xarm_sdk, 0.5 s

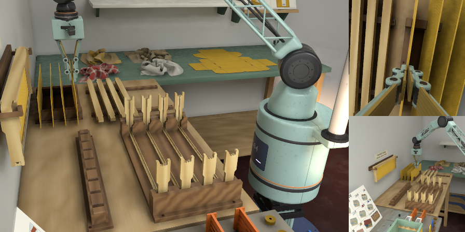R 848 -357 135, 0 0 -100, 99 10 0, 2. Base. Camera 743 1097 621, -21 -88 -42, -98 21 4
arm.set_servo_cartesian([847.9, -356.7, 135.4, -179.9, -0.1, 95.9])
arm.set_gripper_position(8)
base.move(0.0, 0.0, 0.0)

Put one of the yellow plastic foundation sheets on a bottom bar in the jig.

arm.set_servo_cartesian([845.8, -352.3, 190.0, -179.9, -0.1, 95.9])
arm.set_gripper_position(1)
